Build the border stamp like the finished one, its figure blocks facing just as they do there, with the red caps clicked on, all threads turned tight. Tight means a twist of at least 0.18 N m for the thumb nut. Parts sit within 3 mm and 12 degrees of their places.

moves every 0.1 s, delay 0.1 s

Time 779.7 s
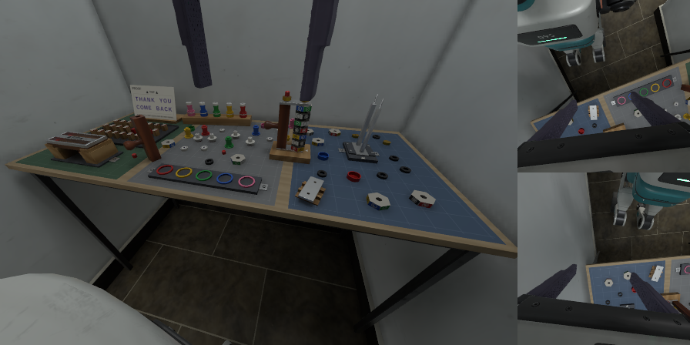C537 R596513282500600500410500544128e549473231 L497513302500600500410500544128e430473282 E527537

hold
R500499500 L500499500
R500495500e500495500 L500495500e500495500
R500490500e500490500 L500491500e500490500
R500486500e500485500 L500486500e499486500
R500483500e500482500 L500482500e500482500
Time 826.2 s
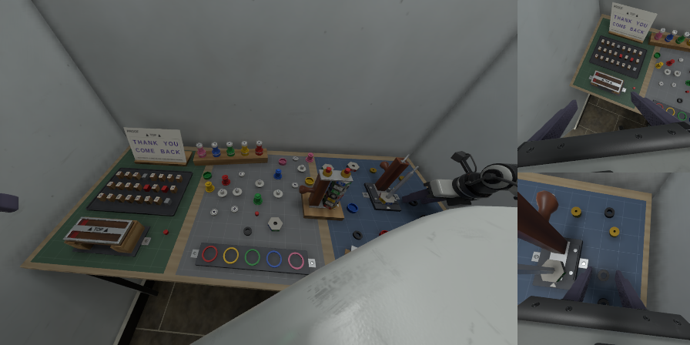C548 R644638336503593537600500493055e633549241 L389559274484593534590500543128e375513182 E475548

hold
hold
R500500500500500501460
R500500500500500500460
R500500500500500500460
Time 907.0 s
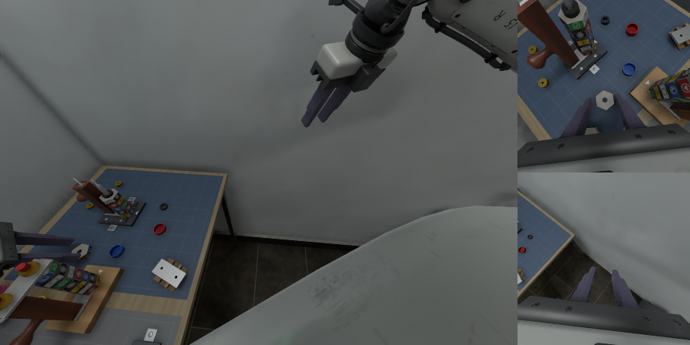C548 R534559343484593534590500543039e612524301 L364632288525593528575500434056e371540204 E475548

hold
L501507500
L503514500500499500500e501500503
L502514500e501501503
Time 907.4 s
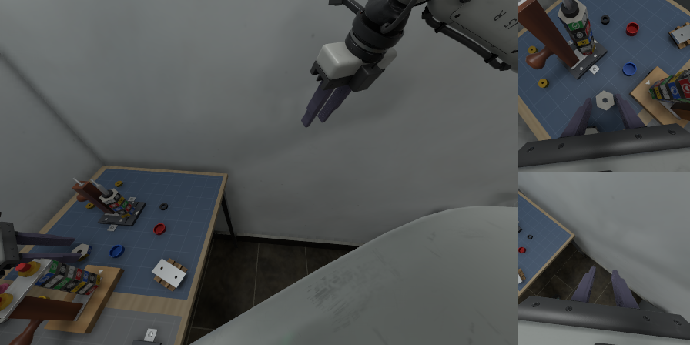C548 R534559343484593534590500543039e612524301 L365634288525593528575500434056e371541205 E475548

L501510501
L500507500
hold
hold
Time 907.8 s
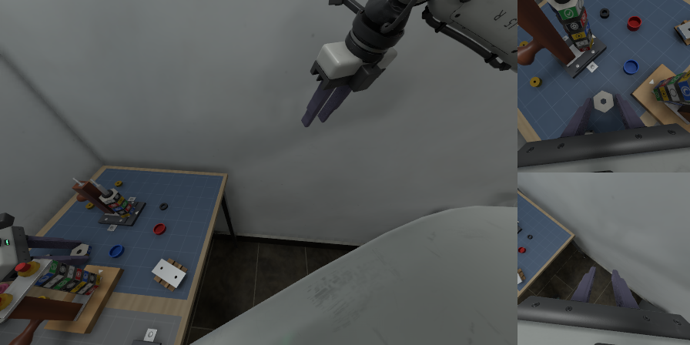C548 R534559343484593534590500543039e612524301 L365638288525593528575500434056e371542206 E475548

hold
L500500500500500500460
L500500500500500500460
L500500500500500500460
hold
L500500499500500500460
L500500499500500500490
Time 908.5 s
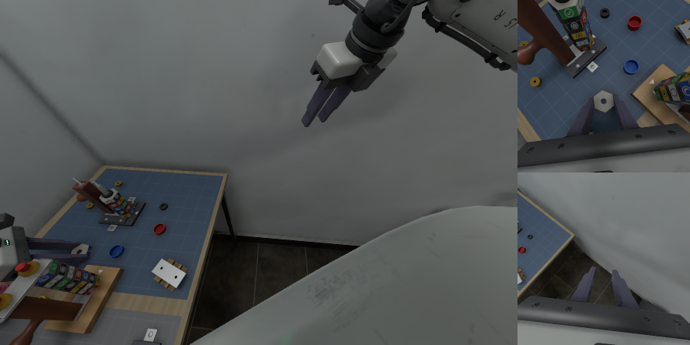C548 R534559343484593534590500543039e612524301 L365639288525593528576500434043e371542206 E475548

L500491500500498500490
L500475500500494500490
L499459504500486500500
L498448510500475500500
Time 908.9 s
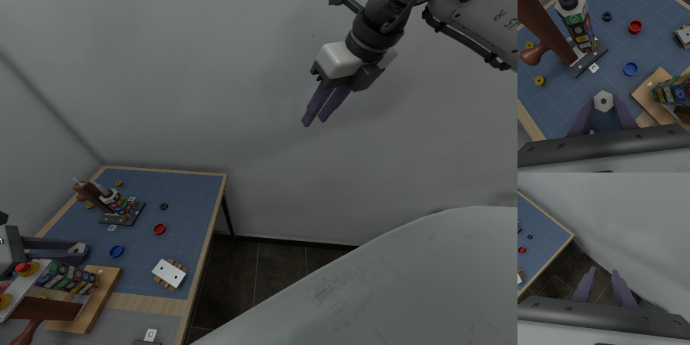C548 R534559343484593534590500543039e612524301 L365633288523593529578500438043e371539203 E475548

L497447517500468500500
L496452522500464500500
L497458525500463499500e502479511
L499461527500463499500e504476519
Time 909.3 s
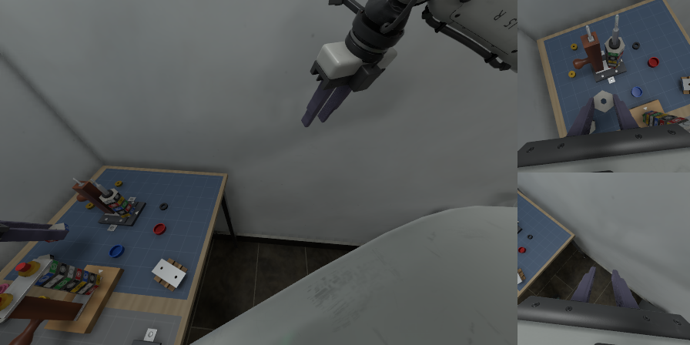C548 R534559343484593534590500543039e612524301 L364611295507593537598501479043e370531198 E475548

L501463528500463500500
L505464528500462500500
L512464529500462500500
L520464530500463500500
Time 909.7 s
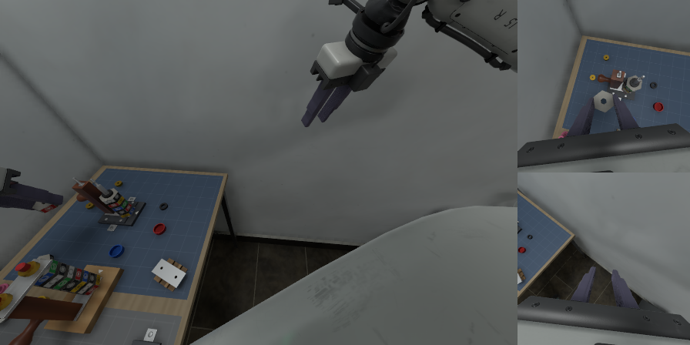C548 R534559343484593534590500543039e612524301 L364594307487593535594500534043e373520209 E475548

L531472528500465500500
L542485525500469500500e529479548
L539501518501478500500e525488539
L523516509501490500500e513499522
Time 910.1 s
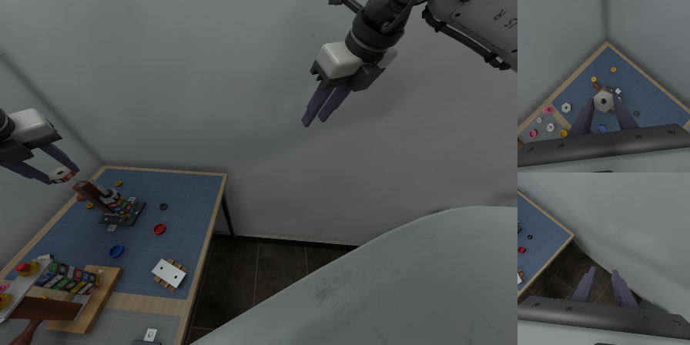C548 R534559343484593534590500543039e612524301 L378583320471593523564501577043e383510231 E475548

L509520503e502506507
L503511500
hold
hold
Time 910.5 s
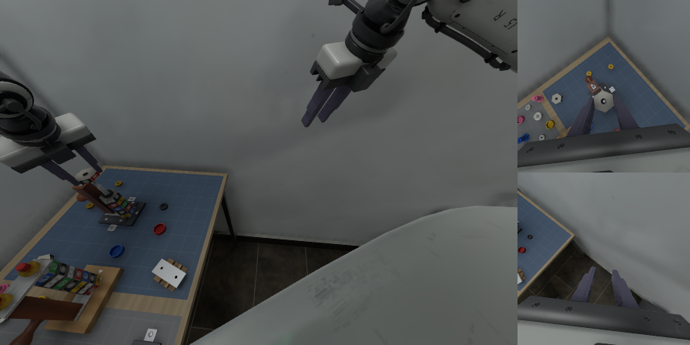C548 R534559343484593534590500543039e612524301 L384589322469593521557500582043e387510236 E475548

hold
L499507500499500499500
L499514500
L500519501
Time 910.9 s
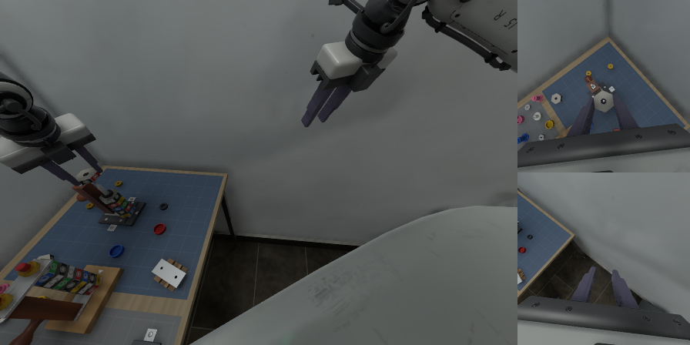C548 R534559343484593534590500543039e612524301 L384589322470593521557500582043e387511237 E475548

L500520500
L500517500
L500515500
L500516500
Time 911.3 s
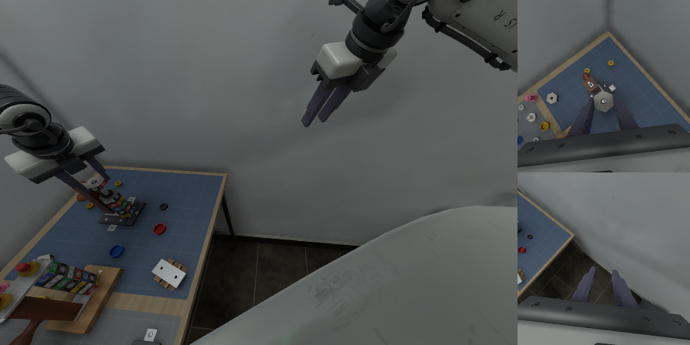C548 R534559343484593534590500543039e612524301 L384598322470593521557500582043e386514238 E475548

L500518500
L500516500
L500513500
L500507500
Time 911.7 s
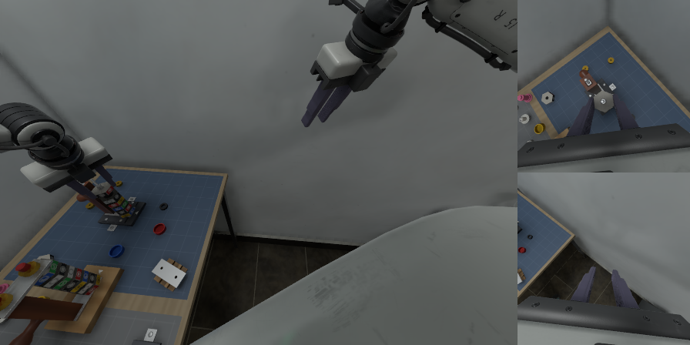C548 R534559343484593534590500543039e612524301 L384605322470593521557500582043e386518239 E475548

L500502500
hold
hold
L500500500500499500512
hold
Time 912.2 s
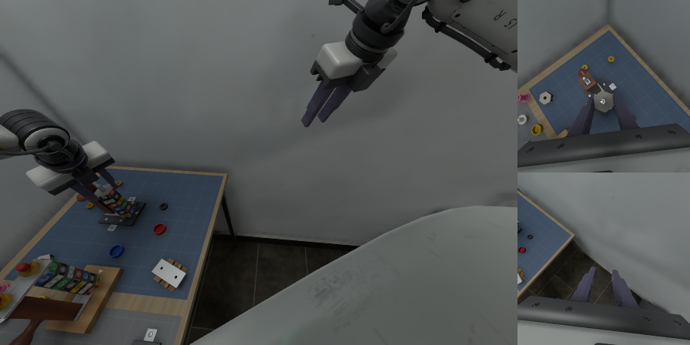C548 R534559343484593534590500543039e612524301 L384607322470593521557500582043e386519240 E475548

hold
hold
hold
hold
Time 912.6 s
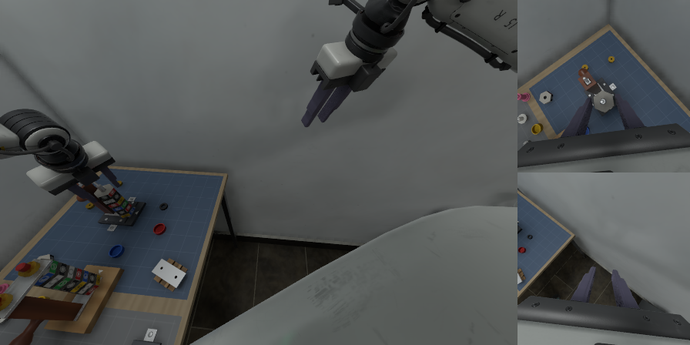C548 R534559343484593534590500543039e612524301 L384607322470593521556500583055e386519240 E475548

L505494497
L513484491
L524487491
L536506498e510496512
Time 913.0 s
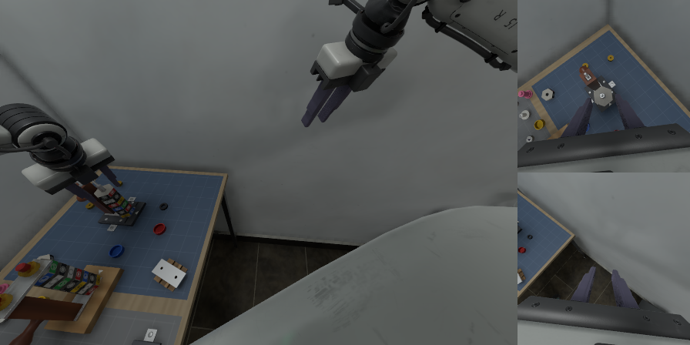C548 R534559343484593534590500543039e612524301 L388602320470593521556500583055e386517238 E475548

L539527507e517506525
L534542514
L527549517
L523550518
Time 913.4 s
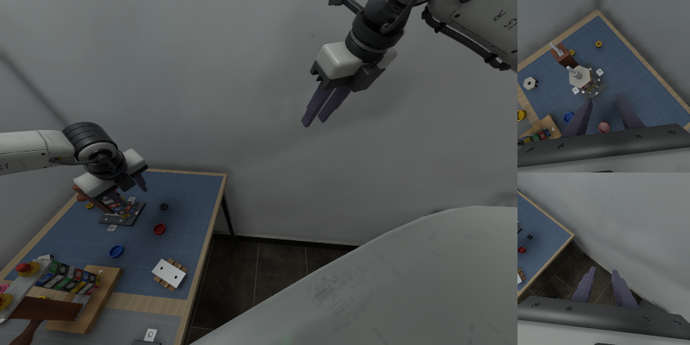C548 R534559343484593534590500543039e612524301 L403616323469593520556501583055e392519247 E475548

L518543515501501500500
L512532511
L505520506501500500500
L501508502
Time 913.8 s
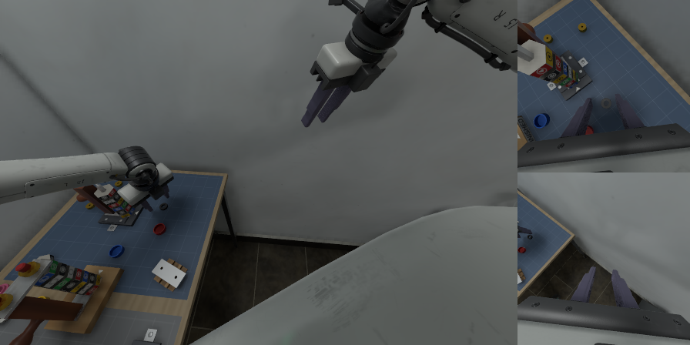C548 R534559343484593534590500543039e612524301 L410633329469593521557500582055e400532257 E475548

hold
hold
L500500500
L501503500
L502508500
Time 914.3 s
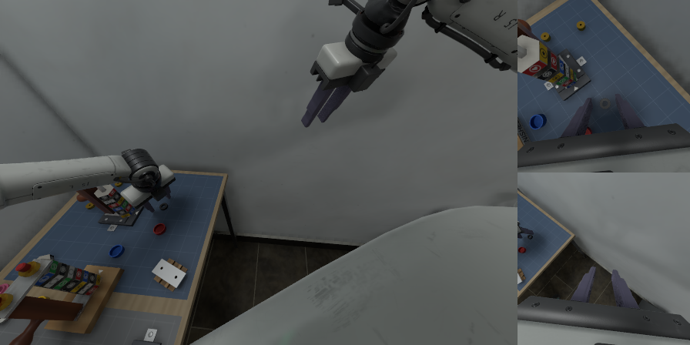C548 R534559343484593534590500543039e612524301 L410634330469593521557500582055e401533258 E475548

L502511500
L501510501
L500506501
L500503500
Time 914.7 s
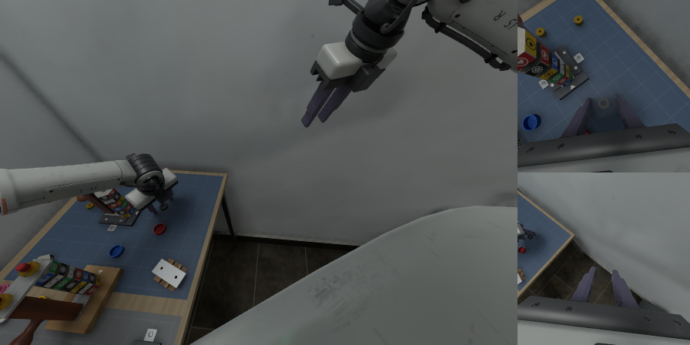C548 R534559343484593534590500543039e612524301 L411638330469593521557500582055e402536259 E475548

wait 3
L500500500500500500460
L500500500500500500460
L500500500500500500460
hold
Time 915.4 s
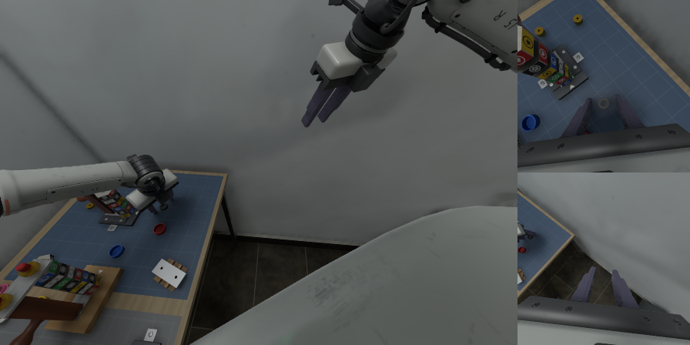C548 R534559343484593534590500543039e612524301 L411639330469593521557500582054e402537259 E475548

L500500500500500500460
L500500500500500500473
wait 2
L500490500
L500473500e496480496
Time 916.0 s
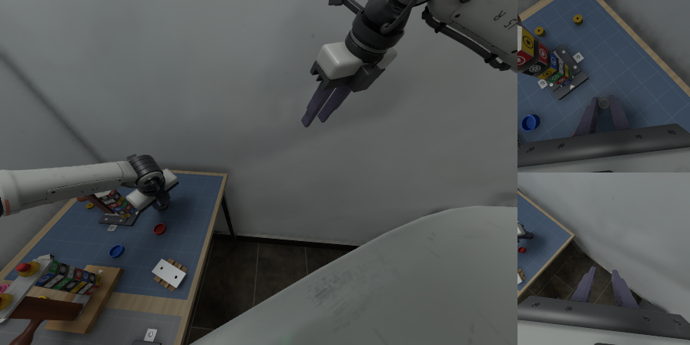C548 R534559343484593534590500543039e612524301 L411639330469593521557500582027e402537259 E475548

L498456499e494471494
L496444499e492467490
L492439498e491465486
L487438496
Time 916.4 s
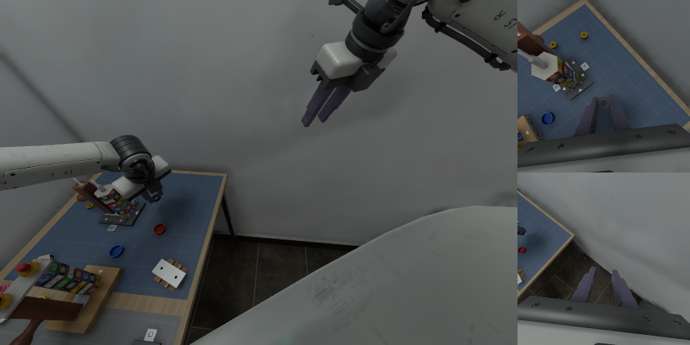C548 R534559343484593534590500543039e612524301 L410621330469593522557500582027e399525256 E475548

L479441495
L471444493
L463453491
L454464489
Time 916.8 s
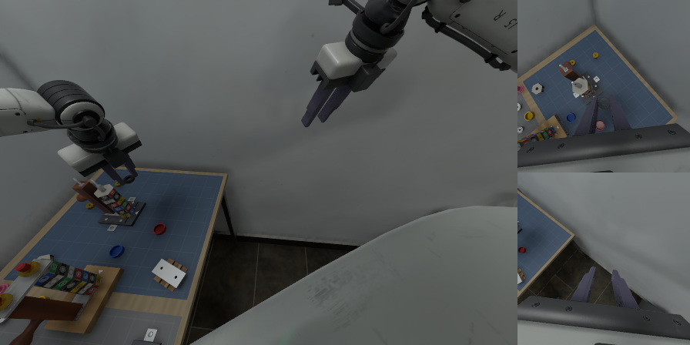C548 R534559343484593534590500543039e612524301 L401594327470593521557500582027e393512246 E475548

L457483491
L471505494
L485514497
L494508499500500501500
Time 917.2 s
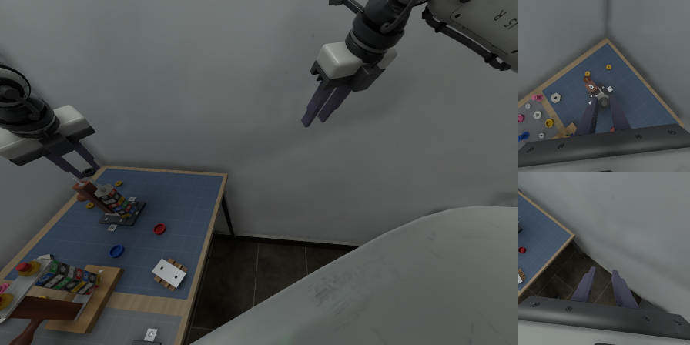C548 R534559343484593534590500543039e612524301 L385586323470593521557500582027e387511237 E475548

hold
hold
hold
L500508500
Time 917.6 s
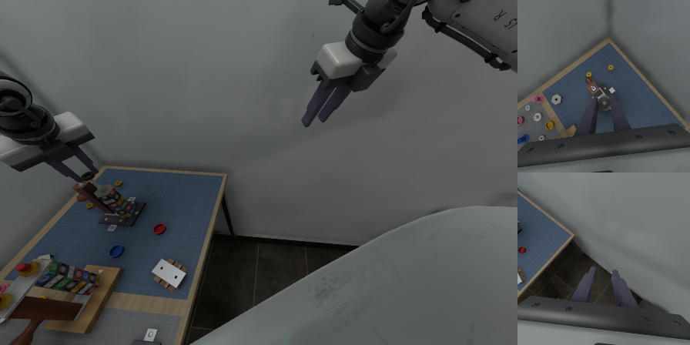C548 R534559343484593534590500543039e612524301 L383588323469593521557500582027e386512237 E475548

L500516499
L500520499
L501519499
L501517500e500504502
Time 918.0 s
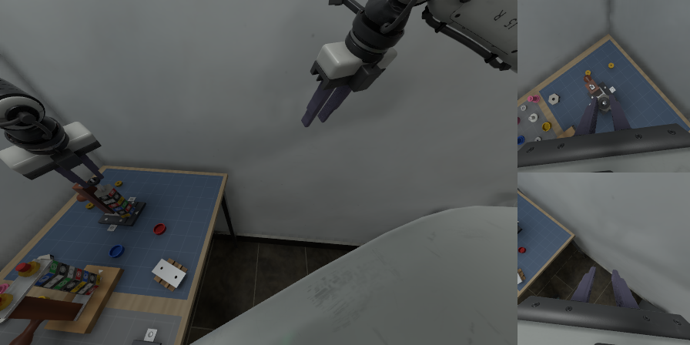C548 R534559343484593534590500543039e612524301 L383595323469593521557500582027e386514237 E475548

L500515500e501503503
L500515500
L500515500
L500509500
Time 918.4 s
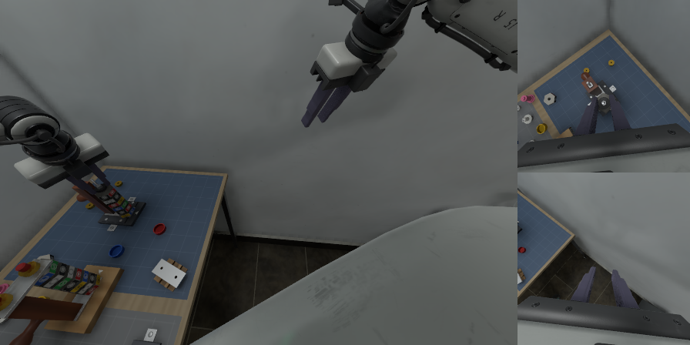C548 R534559343484593534590500543039e612524301 L383602323469593521557500582027e386516239 E475548

L500503500
hold
hold
L500500500500500500529
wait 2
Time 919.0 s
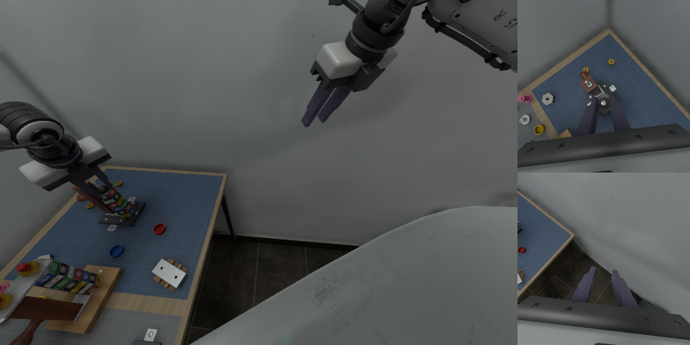C548 R534559343484593534590500543039e612524301 L383603323469593521557500582027e386518239 E475548

hold
hold
hold
L507498494
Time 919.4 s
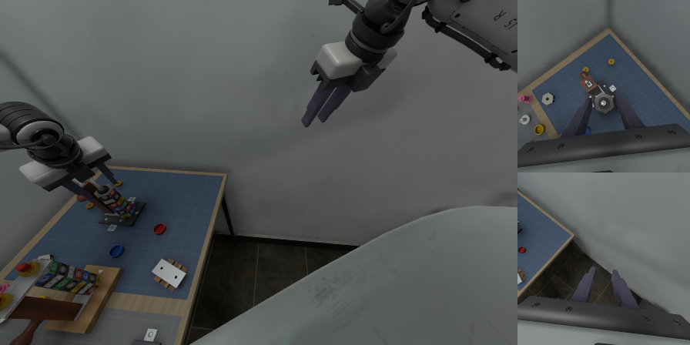C548 R534559343484593534590500543039e612524301 L383603323469593521557500582056e386518239 E475548

L520494485500501500500
L513490472500502500500
L488489459500504500500
L465493454500505500500
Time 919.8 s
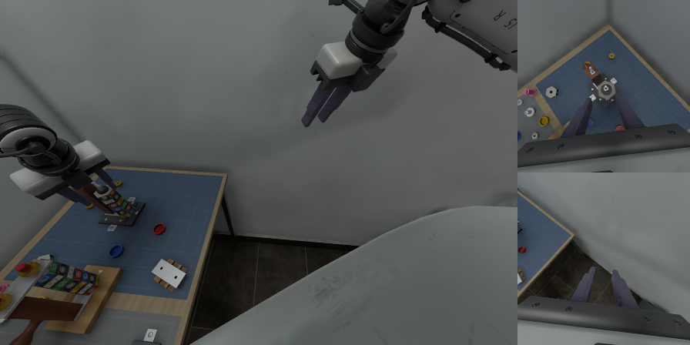C548 R534559343484593534590500543039e611524301 L387600313469593522559500581056e383515234 E475548

L452500456499506499500
L447507461499506499500e480520444
L446513464500506500500
L448522467500506501500
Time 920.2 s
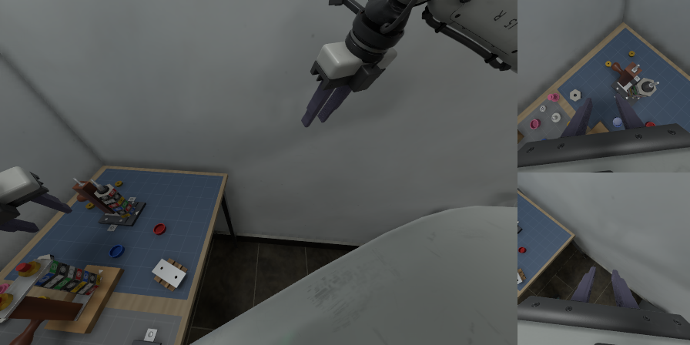C548 R534559343484593534590500543039e612524301 L366601295472593525566499575056e373519209 E475548

L451531471499506501500e495525467
L458541475499506500500e497524479
L468550482500505500500
L479550488500503501500
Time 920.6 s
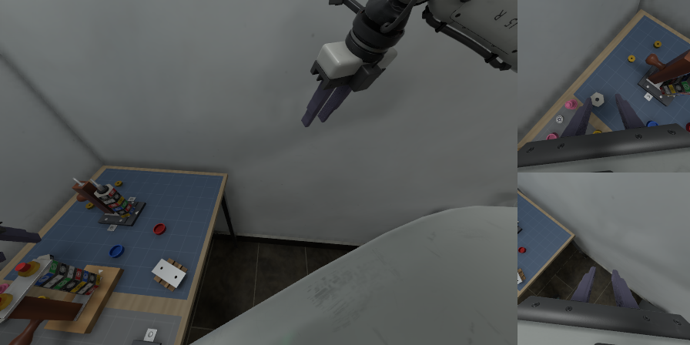C548 R534559343484593534590500543039e612524301 L346617283475593527573500569056e371530194 E475548

L489542494500501501500
L497527499
L500511500
hold
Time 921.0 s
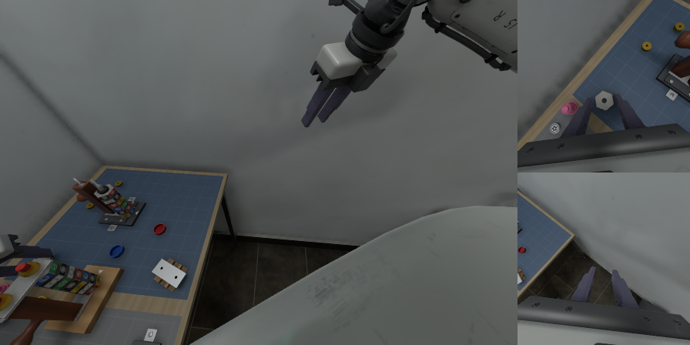C548 R534559343484593534590500543039e612524301 L342633280475593527574500567056e370535196 E475548

hold
L500500500
L500504500500499500500
L500511501500497500500
L500514501500497500500
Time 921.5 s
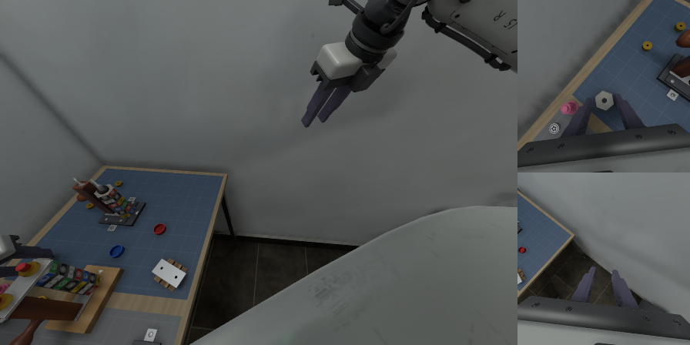C548 R534559343484593534590500543039e612524301 L342633280475593527574500568056e370535196 E475548

L500513501
L500509500
hold
hold
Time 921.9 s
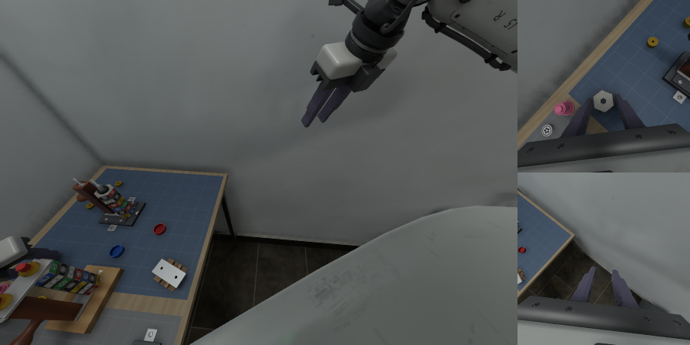C548 R534559343484593534590500543039e612524301 L342639280474593527572500570056e370537199 E475548

hold
L500500500500500500460
L500500500500500500460
L500500500500500500460
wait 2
L500500500500500500490
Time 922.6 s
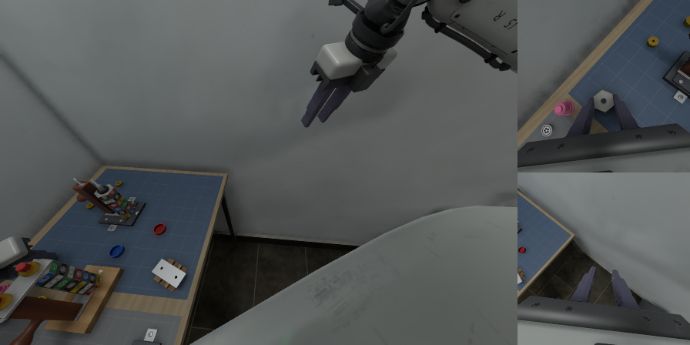C548 R534559343484593534590500543039e612524301 L342639280474593527572500570043e370537199 E475548

L500492500500500500490
L500476500500499500490
L505463506
L516458515500498500500
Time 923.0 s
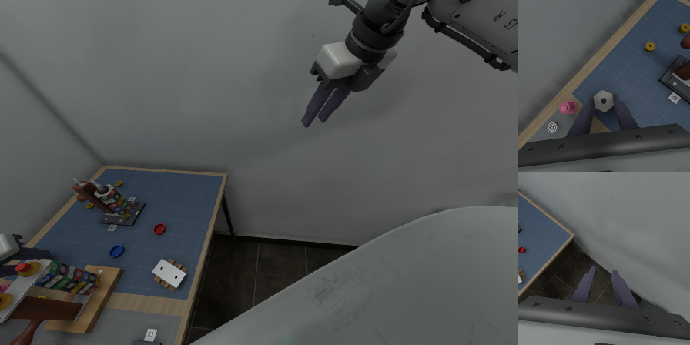C548 R534559343484593534590500543039e612524301 L342632281474593527571500570043e370536197 E475548

L523457522500496500500
L527457527500496500500
L529458529500496500500
L529459529499495500500
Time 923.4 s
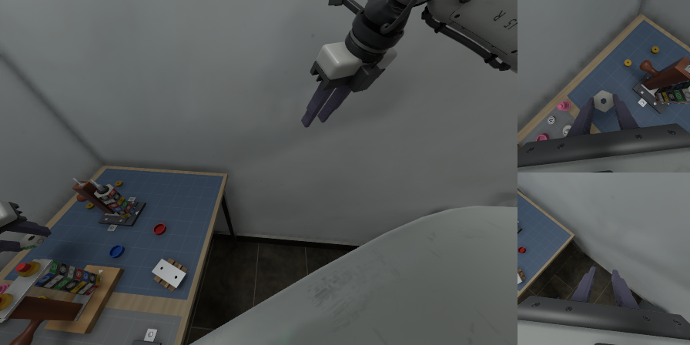C548 R534559343484593534590500543039e612524301 L353612291472592526567500574043e370531200 E475548

L530460530499495499500
L531461531500495499500e510478534
L532463531500495500500
L533465532500496500500
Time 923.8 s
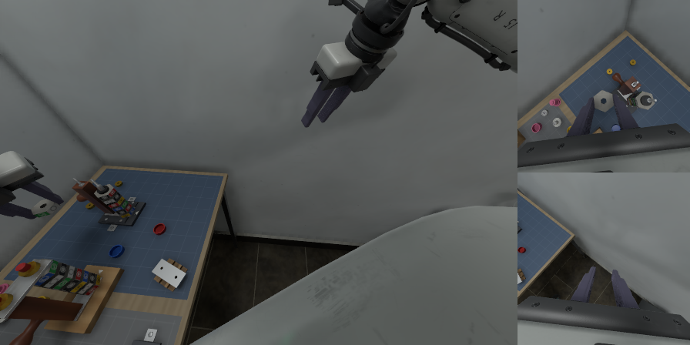C548 R534559343484593534590500543039e612524301 L366595304471593523561500579043e373522214 E475548

L534472534500497500500
L535481535500497500500
L529495528
L517511516
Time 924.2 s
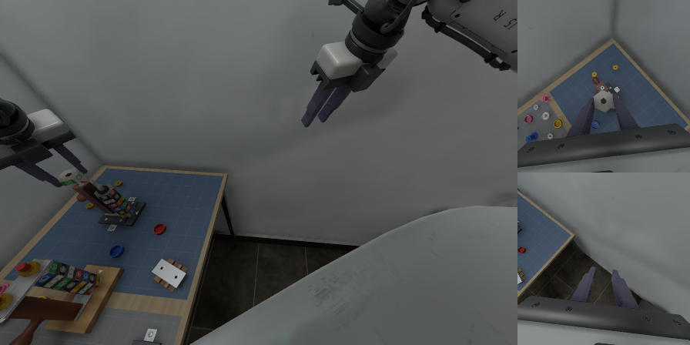C548 R534559343484593534590500543039e612524301 L381584319470593521557500582043e381516231 E475548

L506516507501500500500
L501509502
hold
hold
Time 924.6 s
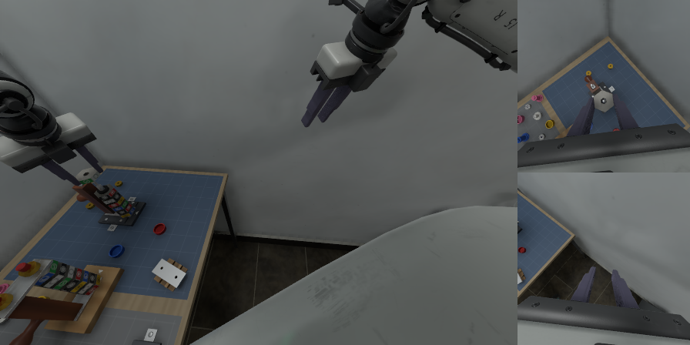C548 R534559343484593534590500543039e612524301 L384588322469593521557500582043e384517236 E475548

hold
L499507499
L499514499
L499519499
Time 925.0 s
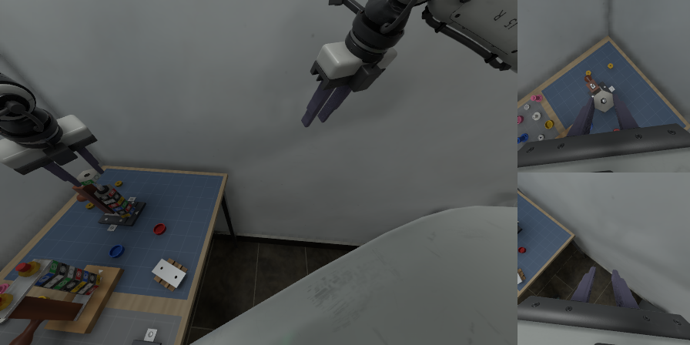C548 R534559343484593534590500543039e612524301 L384591322469593521557500582043e384518236 E475548

L500519499
L500517500
L500514500
L500511500
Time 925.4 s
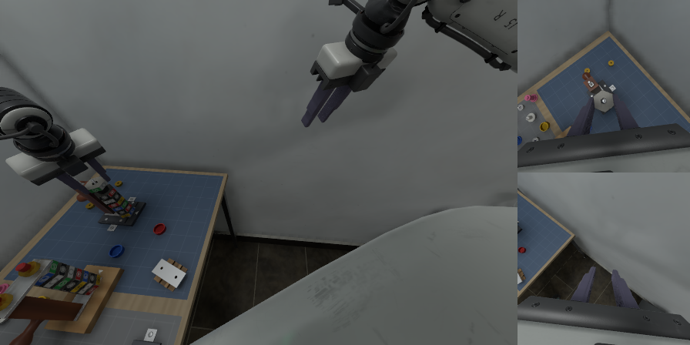C548 R534559343484593534590500543039e612524301 L384598322469593521557500582043e383522237 E475548

L500508500e501500502
hold
L500501500
hold
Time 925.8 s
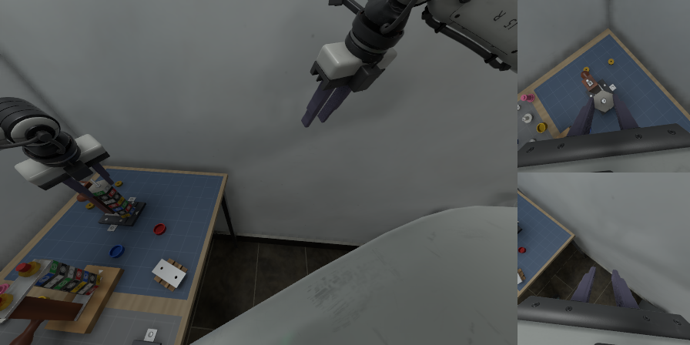C548 R534559343484593534590500543039e612524301 L384601322469593521557500582043e383522237 E475548

hold
L500500500500500500512
hold
hold
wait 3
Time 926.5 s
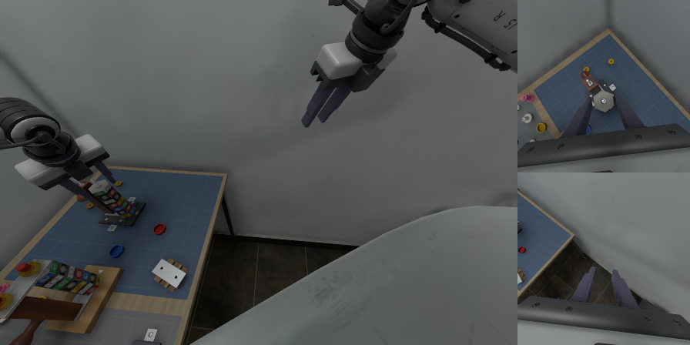C548 R534559343484593534590500543039e612524301 L384601322469593521557500582055e383522237 E475548

L507498495
L518494487499499500500
L529498478499498499500
L536510470499497498500
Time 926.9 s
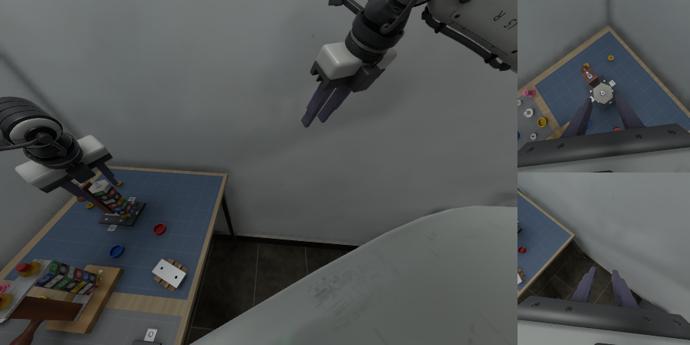C548 R534559343484593534590500543039e612524301 L389600318469593520556500583055e383521236 E475548

L539520465498496496500
L540525463497495495500e498504498
L540526463497495495500
L540526463496495495500
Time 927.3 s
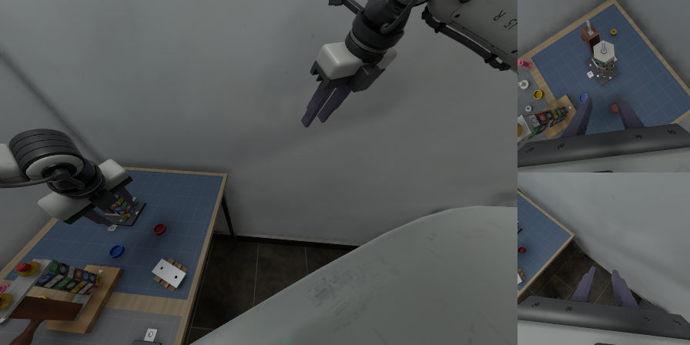C548 R534559343484593534590500543039e612524301 L407609303473595516551499586055e382522234 E475548

L539527463496495495500
L539528463497495496500
L538528464498496496500e505512511
L537527466498497496500
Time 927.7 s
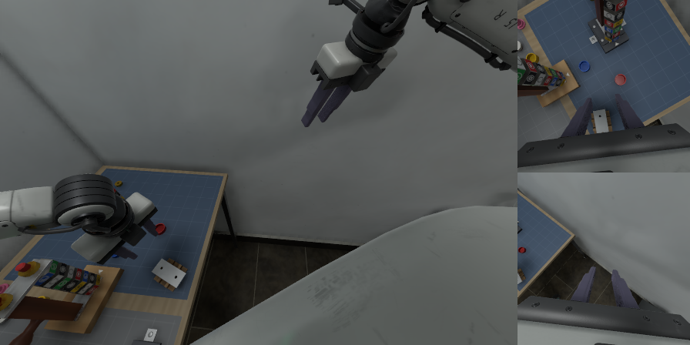C548 R534559343484593534590500543039e612524301 L424621286478597511544500590055e382528237 E475548

L531525472499497497500
L521521480
L512513488
L505505495
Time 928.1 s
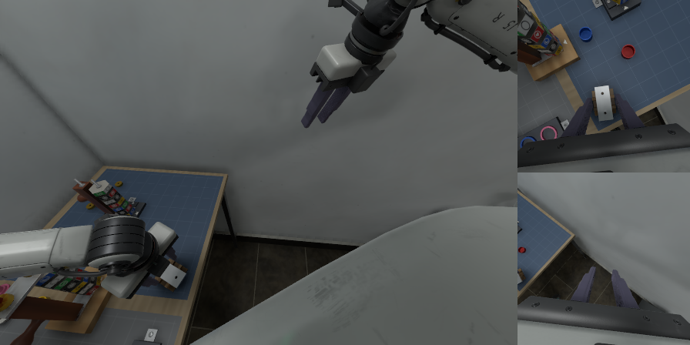C548 R534559343484593534590500543039e612524301 L436631275481598509542500591055e385535242 E475548

hold
hold
L501502500499501500500
L502505500
